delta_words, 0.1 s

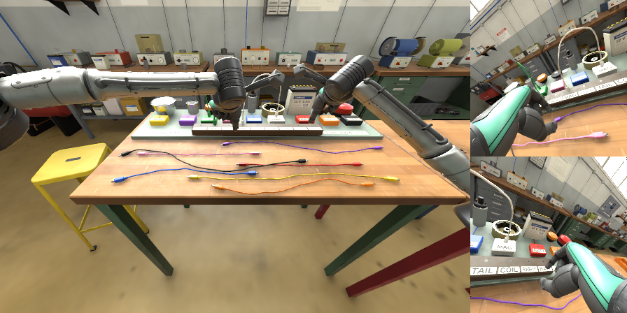R 268 239 504, -3 95 30, 51 -24 82, 10, tips 15 29 124, 15 65 126, 6 43 74, -10 40 66, -21 39 60. L -5 240 449, 10 96 26, 28 23 -93, 9, tips 15 -29 124, 15 -64 125, 6 -43 74, -10 -40 66, -21 -39 60. Base. Head 0 27. Camera 1220, 0 64 77, 100 0 0

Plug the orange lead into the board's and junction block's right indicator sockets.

R right 20 down 3 near 41 tipnear 4 ccw 3 tipright 8t500500500i500500500m500500499r500499499l499500500 L left 5 near 35 tipnear 2 cw 4 tipleft 9 open 1t500500500i500499500m500500500r500500500l500500500 B500500500
